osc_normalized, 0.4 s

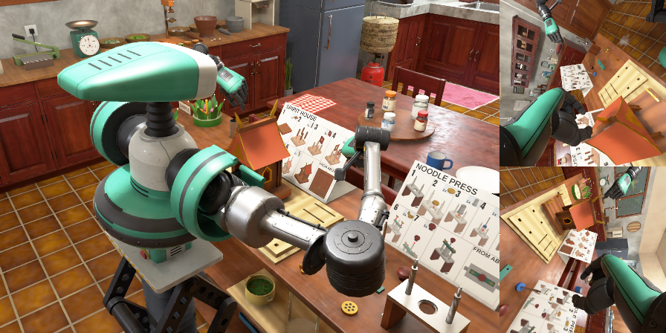R 456 -254 411, 61 -11 -78, 17 99 0, 20, tips 15 22 124, 15 71 126, 7 43 74, -10 40 66, -22 39 60. L 458 281 422, 43 2 -90, -4 100 0, 14, tips 15 -26 124, 15 -67 125, 7 -43 74, -10 -40 66, -22 -39 60. Base. Camera -404 -794 986, 56 66 -51, 76 -65 0

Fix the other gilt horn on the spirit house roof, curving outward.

[0.000, 0.000, 0.000, 0.000, 0.000, 0.000, 0.57, 0.000, 0.000, 0.000, 0.000, 0.000, 0.000, 0.000, 0.000, 0.000, 0.000, 0.000, 0.000, 0.000, 0.000, 0.000, -0.002, -0.001, 0.016, 0.000, 0.000, 0.000, 0.71, 0.000, 0.000, 0.000, 0.000, 0.000, 0.000, 0.000, 0.000, 0.000, 0.000, 0.000, 0.000, 0.000, 0.000, 0.000, 0.000, 0.000, 0.000]
